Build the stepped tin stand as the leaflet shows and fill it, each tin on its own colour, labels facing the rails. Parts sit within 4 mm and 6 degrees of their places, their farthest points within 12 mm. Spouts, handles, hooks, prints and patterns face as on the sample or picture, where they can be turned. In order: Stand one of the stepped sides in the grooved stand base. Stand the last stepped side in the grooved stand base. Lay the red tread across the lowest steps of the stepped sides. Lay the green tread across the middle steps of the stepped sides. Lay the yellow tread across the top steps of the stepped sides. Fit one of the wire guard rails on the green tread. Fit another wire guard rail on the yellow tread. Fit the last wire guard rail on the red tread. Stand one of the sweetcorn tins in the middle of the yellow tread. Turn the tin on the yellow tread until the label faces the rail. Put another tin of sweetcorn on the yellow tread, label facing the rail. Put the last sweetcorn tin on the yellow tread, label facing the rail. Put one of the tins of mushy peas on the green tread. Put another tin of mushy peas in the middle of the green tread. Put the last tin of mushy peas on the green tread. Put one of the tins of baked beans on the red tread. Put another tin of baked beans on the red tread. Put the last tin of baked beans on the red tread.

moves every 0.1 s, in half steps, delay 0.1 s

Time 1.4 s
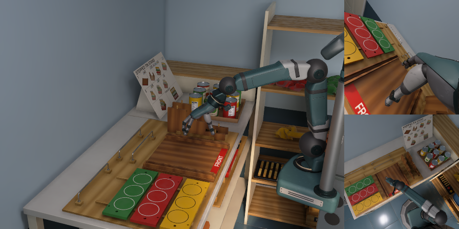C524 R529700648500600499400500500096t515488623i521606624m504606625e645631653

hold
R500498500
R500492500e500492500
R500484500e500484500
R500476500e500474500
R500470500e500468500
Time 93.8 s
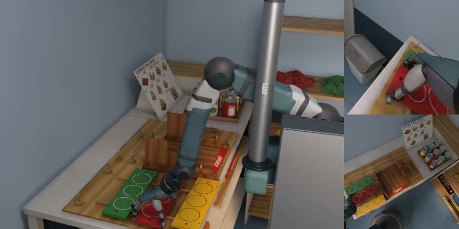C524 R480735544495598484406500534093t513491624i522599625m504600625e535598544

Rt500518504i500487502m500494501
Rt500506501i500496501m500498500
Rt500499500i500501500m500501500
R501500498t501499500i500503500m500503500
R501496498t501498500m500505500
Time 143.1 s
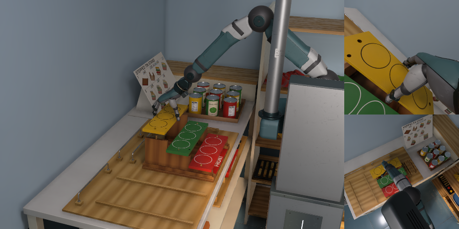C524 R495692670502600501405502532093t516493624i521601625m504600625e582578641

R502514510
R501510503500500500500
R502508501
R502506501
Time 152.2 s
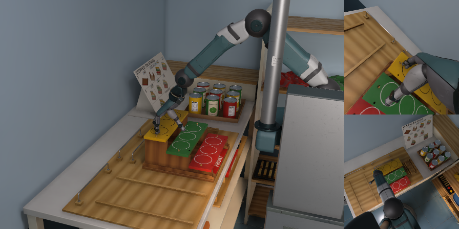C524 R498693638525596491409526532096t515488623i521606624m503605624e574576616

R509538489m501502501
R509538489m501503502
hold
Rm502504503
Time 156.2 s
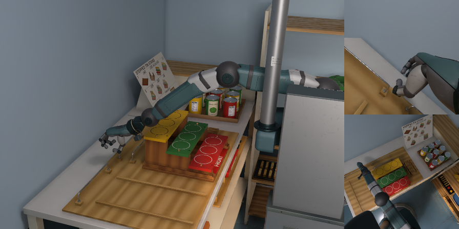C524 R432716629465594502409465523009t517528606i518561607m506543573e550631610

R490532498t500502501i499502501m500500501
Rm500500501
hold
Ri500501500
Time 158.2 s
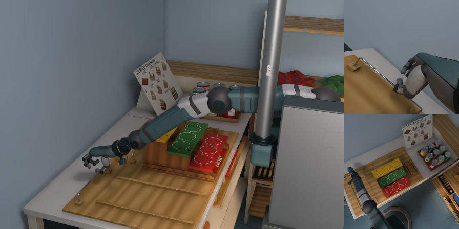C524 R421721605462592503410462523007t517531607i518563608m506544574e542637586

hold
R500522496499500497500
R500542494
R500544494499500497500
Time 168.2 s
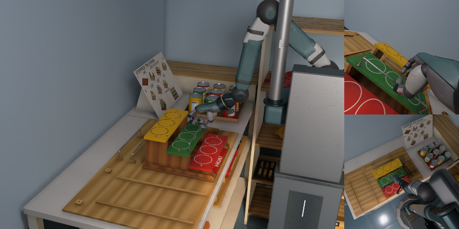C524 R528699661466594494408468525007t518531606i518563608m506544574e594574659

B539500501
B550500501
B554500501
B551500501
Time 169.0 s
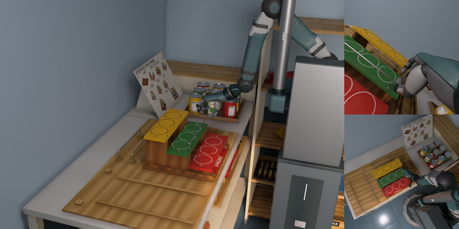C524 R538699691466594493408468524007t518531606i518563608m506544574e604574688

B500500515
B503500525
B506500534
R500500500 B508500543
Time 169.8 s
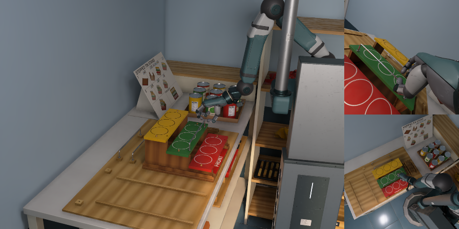C524 R537699669468594487405468505007t518531606i518563608m506544574e602574679

B512501575
B513501579
B513501582
B513501584
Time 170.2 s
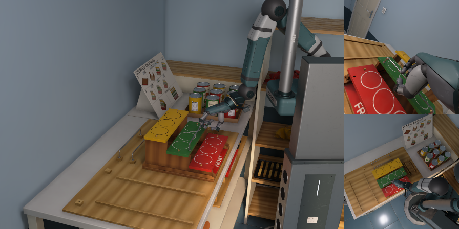C524 R541699647472594480407468484007t518531606i518563608m506544574e602574671

B514501584
B514501583
B513501582
B512501579
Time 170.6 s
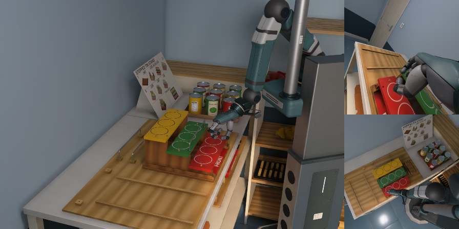C524 R550699624478594474413468461007t518531606i518563608m506544574e603574662

B512501575
B511501569
B510501564
B509501557
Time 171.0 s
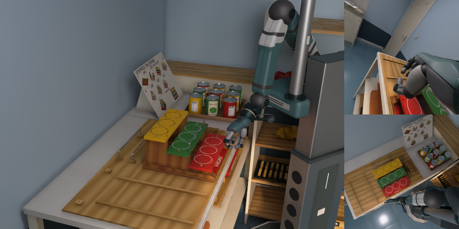C524 R563699606484594469424468444007t518531606i518563608m506544574e607574655

B508501548
B506501540
R499498502 B505500532
B504500523
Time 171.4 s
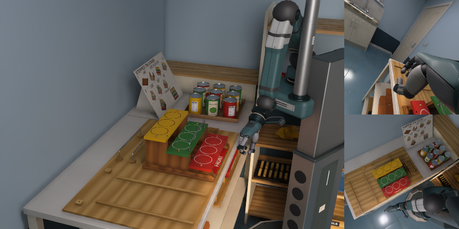C524 R573699597488594468432468434007t518531606i518563608m506544574e609574652

B502500513
R499500502
hold
hold
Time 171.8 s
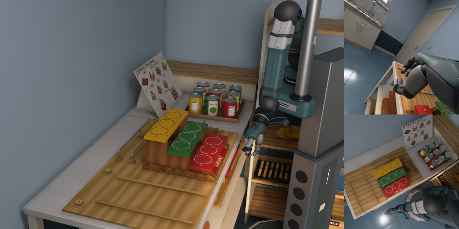C524 R575699595489594467434468432007t518531606i518563608m506544574e610574651

R475498518503506499500
R450498538503514497500
R427496552503520497500
R414496562506524496500
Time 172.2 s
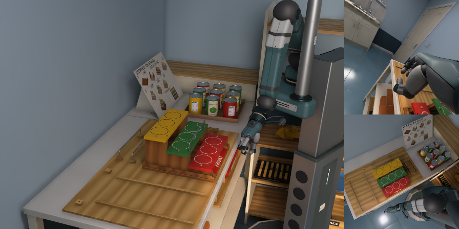C524 R569699600488594469430470436007t518531606i518563608m506544574e606573655

R407496568506526496500
R406496571506526496500
R404496570506524496500
R404496570507524494500
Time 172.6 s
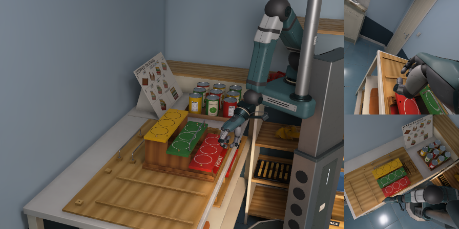C524 R550698613486596475418475448007t518531606i518563608m506544574e599572663

R404496570505526493500
R404496570502526494500
R404496570502524494500
R403496572503524493500
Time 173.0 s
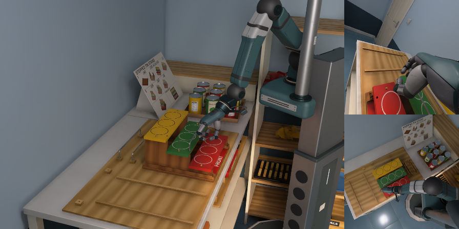C524 R530698627487597480409481463007t518531606i518563608m506544574e593573671

R405498573503524493500
R405498573500524494500
R406496571500524494500
R406496571499522493500
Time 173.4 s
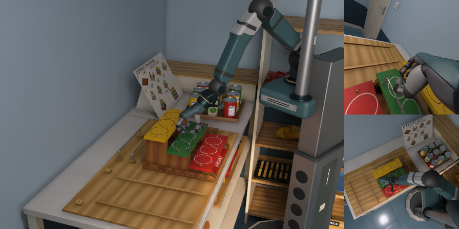C524 R511697642490598483403486479007t518531606i518563608m506544574e586576678

R405496573499522493500
R405496573497522492500
R405496573497524492500
R407496572497522492500
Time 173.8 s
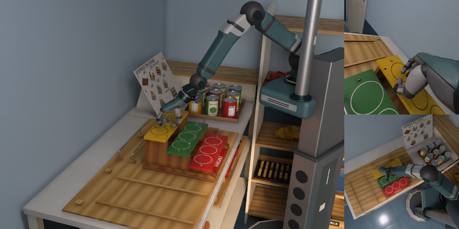C524 R491696656493598483400492496007t518531606i518563608m506544574e579582685

R407498574497522492500
R407498572494522493500
R407506572494522493500
R408516570494522493500
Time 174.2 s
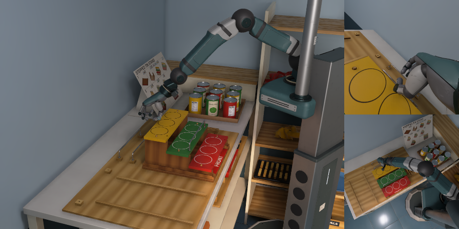C524 R472696670497598480401499512007t518531606i518563608m506544574e570593691

R414536566494520493500
R423558559493518495500
R443582543494514498500
R463596528496508498500
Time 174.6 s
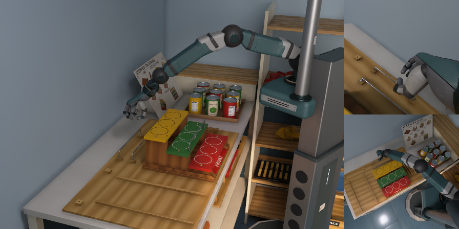C524 R455705683499597476404505526007t518531606i518563608m506544574e562616696

R483590515
R495572507499502502500
R499538502
R500514500
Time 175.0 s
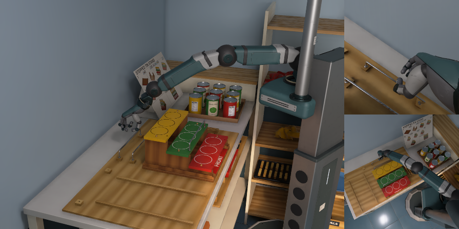C524 R451722686499597475405507529007t518531606i518563608m506544574e560632697

hold
hold
R498518499502498501500
R499536497
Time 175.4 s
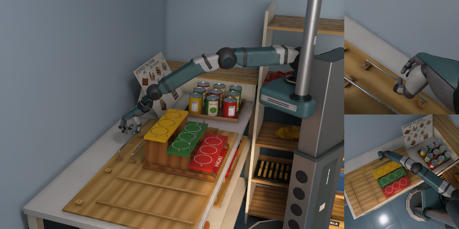C524 R451723686498597475404506529007t518531606i518563608m506544574e560634697

R499540497502498501500
R498528499
R500514500
hold
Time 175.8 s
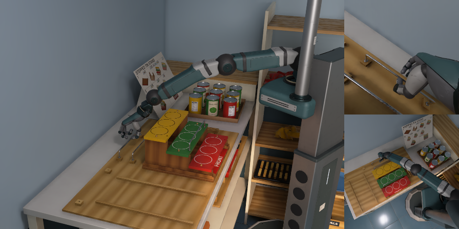C524 R451730685499597476404505528007t518531606i518563608m506544574e560641697

hold
Rt499505500i500495500
hold
Rt500504500i501495499
Ri501495499
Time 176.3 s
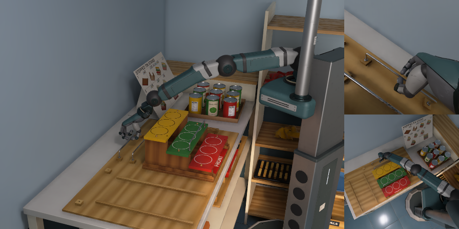C524 R451730685498597476404505528001t517535606i518559608m507544574e560641697

Ri500495500
Rt500501500i500496500
Rt500502500i501495500
Rt500503500
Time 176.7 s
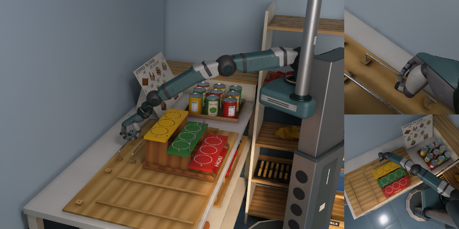C524 R451730685498597476404505528000t518537606i519554608m507544574e560641697

Rt500503500i500498500
Rt500502499i500498499
Rt500503497i500496497m500500498
Rt501505497i501494497m500500497
Rt501506497i501494496m500500497
Rt501507497m500500497
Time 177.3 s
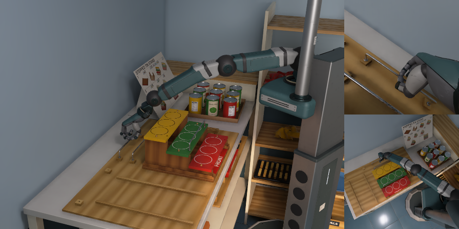C524 R451730685498597476404505528000t518537606i519552608m507544571e560641697

Ri502493496m500500497
Rt500506497i501495497m500500497
Rm500500497
Rt500507497i500493496m500500497
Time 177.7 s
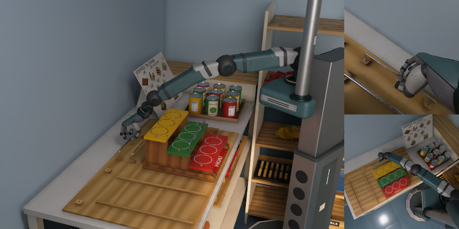C524 R451730686498597476404505528000t517537607i519552608m507544568e560641697

Rt501507496i501493496m500500497
Rm500500497
Rt500508495i500492494
Rt501510495i501491494m500501498
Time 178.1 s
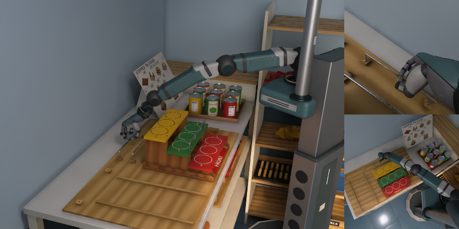C524 R451730686498597476404505528000t518537607i520552608m507544564e560641697

hold
Rt501511494i500489493
Rt501512493i501489492
R502500496500500500500i501489492
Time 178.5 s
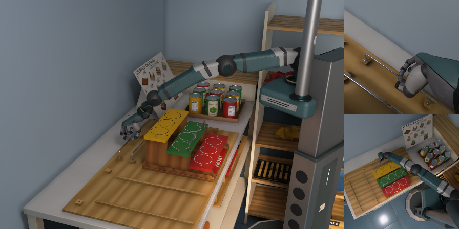C524 R451730686498597476404505528000t518537607i519552608m507545563e560641697

hold
Rt502508496i502492495
Rt501505497i501495496
R500500500
R500488500
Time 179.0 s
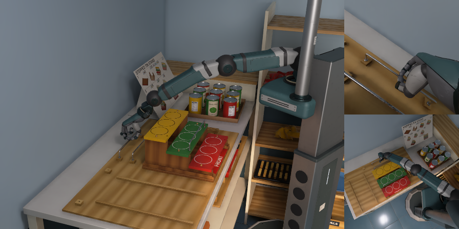C524 R451730685498597476404505528000t517537606i519552608m507545563e560640697

R500466500i501495497
R499446502
R501440503
R502440501
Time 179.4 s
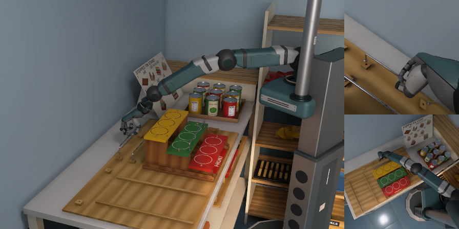C524 R451721685498597476404505528000t518537606i519552608m507545563e560631697

R500440500
R502438501
R504436500
R510434498
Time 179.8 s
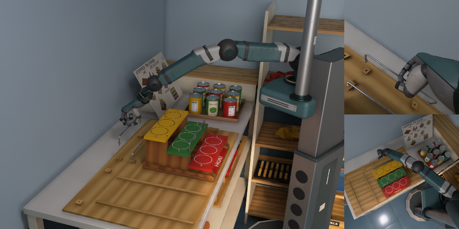C524 R451708685498597476404505528000t518537606i519552608m507545563e561620697

R518432494
R529432493498500499500t501506497i501494496
R541432489
R558438485499500497500t501508496i501493495
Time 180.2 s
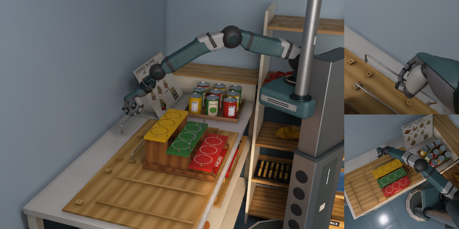C524 R457694684498597475404505528000t518537606i519552608m507545563e566603696

R571444480497500497500i502492495
R583454476t502510495i502491494
R593464474497500497500t502511494i502490493
R600472472495500496500i503489493
